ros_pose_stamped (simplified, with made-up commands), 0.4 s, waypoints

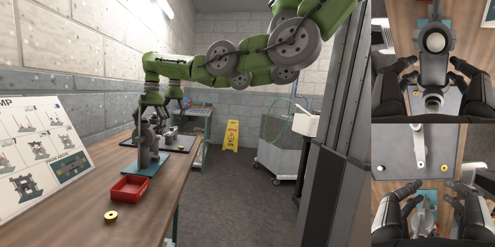R 528 -263 177, 1 -1 -100, -100 4 -1, 43, tips 19 -29 146, 18 30 146, -18 30 147, -18 -30 147. L 577 -57 155, 0 7 -100, 100 -3 0, 64, tips 19 40 146, 18 -40 146, -18 -40 147, -18 40 146. Base. Camera 334 649 318, 14 -97 -18, -99 -15 6
right_pose: {position: {x: 0.5281, y: -0.2629, z: 0.1766}, orientation: {x: 0.694, y: -0.720, z: 0.004, w: 0.000}}
right_gripper: {position: 0.0430}
right_thumb: {thumb_x: 0.0187, thumb_y: -0.0293, thumb_z: 0.1462}
right_index: {index_x: 0.0184, index_y: 0.0297, index_z: 0.1464}
right_middle: {middle_x: -0.0184, middle_y: 0.0298, middle_z: 0.1466}
right_ring: {ring_x: -0.0184, ring_y: -0.0300, ring_z: 0.1466}
left_pose: {position: {x: 0.5770, y: -0.0568, z: 0.1552}, orientation: {x: -0.718, y: -0.695, z: -0.025, w: 0.024}}
left_gripper: {position: 0.0644}
left_thumb: {thumb_x: 0.0188, thumb_y: 0.0404, thumb_z: 0.1461}
left_index: {index_x: 0.0184, index_y: -0.0400, index_z: 0.1461}
left_middle: {middle_x: -0.0184, middle_y: -0.0399, middle_z: 0.1466}
left_ring: {ring_x: -0.0184, ring_y: 0.0397, ring_z: 0.1463}
base: {forward: 0.0000, left: 0.0000, turn_left: 0.000}

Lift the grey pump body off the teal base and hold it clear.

right_pose: {position: {x: 0.5209, y: -0.2345, z: 0.1804}, orientation: {x: 0.693, y: -0.720, z: -0.001, w: 0.001}}
right_gripper: {position: 0.0433}
right_thumb: {thumb_x: 0.0187, thumb_y: -0.0295, thumb_z: 0.1463}
right_index: {index_x: 0.0184, index_y: 0.0299, index_z: 0.1459}
right_middle: {middle_x: -0.0184, middle_y: 0.0299, middle_z: 0.1465}
right_ring: {ring_x: -0.0184, ring_y: -0.0299, ring_z: 0.1462}
left_pose: {position: {x: 0.5770, y: -0.0569, z: 0.1552}, orientation: {x: -0.718, y: -0.695, z: -0.025, w: 0.024}}
left_gripper: {position: 0.0639}
left_thumb: {thumb_x: 0.0188, thumb_y: 0.0402, thumb_z: 0.1461}
left_index: {index_x: 0.0184, index_y: -0.0397, index_z: 0.1460}
left_middle: {middle_x: -0.0184, middle_y: -0.0395, middle_z: 0.1466}
left_ring: {ring_x: -0.0184, ring_y: 0.0393, ring_z: 0.1462}
base: {forward: 0.0002, left: -0.0001, turn_left: 0.000}
